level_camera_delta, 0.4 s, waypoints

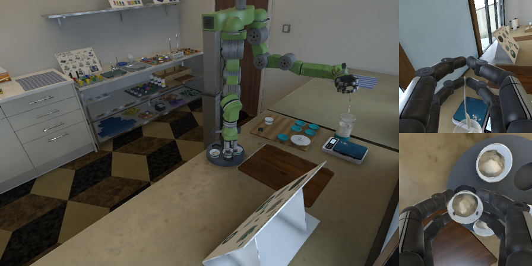R 108 694 908, -4 100 0, -17 0 99, 30, tips 19 -23 146, 18 23 146, -18 24 146, -18 -25 146. L 727 465 1094, -26 -3 -96, -93 26 25, 0, tips 18 7 146, 18 -6 145, -18 -7 146, -18 7 146. Base. Camera 759, -2 54 84, 100 5 0

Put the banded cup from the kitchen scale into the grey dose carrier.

R501526500500500500485t500505499i500493498m500492498r500510497 L500500500500500500500t500499499i500503499m500505498r500496499 B500500500
